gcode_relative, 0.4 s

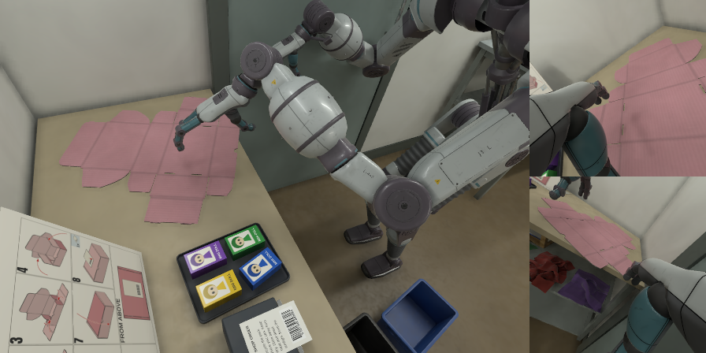R 522 -380 878, 11 1 -99, 99 4 11, 119, tips 21 -36 138, 30 150 140, 6 152 140. L 804 -71 906, 0 1 -100, -99 -11 0, 119, tips 21 45 130, 30 -160 131, 6 -161 132. Base. Camera 892 565 1474, -24 -62 -75, -96 28 7

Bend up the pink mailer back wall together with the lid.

T1 G91 G1 X78.0 Y21.3 Z6.2 A-0.1 B-7.2 C2.1 S119.0
T1 M100 (thumb) 0.2 6.8 4.4
T1 M100 (index) -0.1 -13.2 9.8
T1 M100 (middle) 0.1 -14.1 9.5
T2 G91 G1 X50.3 Y-54.3 Z-28.8 A0.4 B-0.1 C7.5 S119.0
